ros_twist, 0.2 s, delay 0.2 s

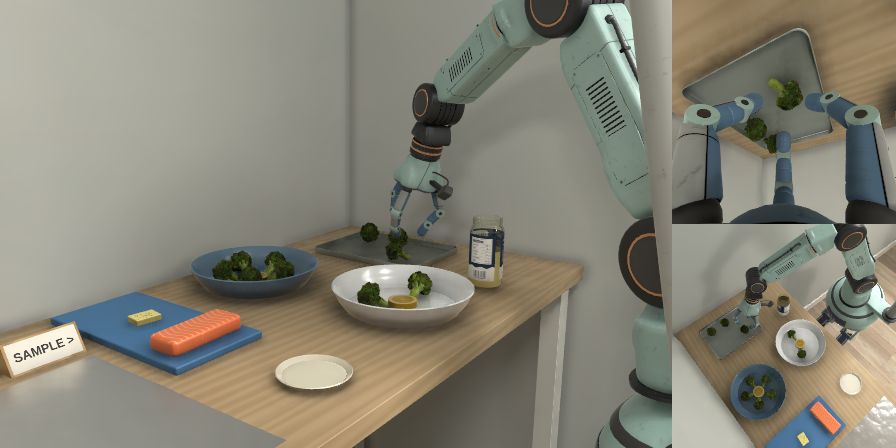R 501 -186 929, 29 -4 -96, 78 59 21, 51, tips 0 -33 147, 29 17 147, -29 16 147. Base. Camera -208 927 1238, 61 -76 -23, -78 -62 -1

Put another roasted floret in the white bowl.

twist: {linear: {x: 0.022, y: -0.001, z: -0.082}, angular: {x: -0.01, y: -0.01, z: 0.05}}
gripper: {position: 0.056}
thumb: {thumb_x: 0.000, thumb_y: 0.000, thumb_z: 0.000}
index: {index_x: 0.000, index_y: 0.000, index_z: 0.000}
middle: {middle_x: 0.000, middle_y: 0.000, middle_z: 0.000}
cmd_vel: {linear: {x: 0.000, y: 0.000}, angular: {z: 0.00}}
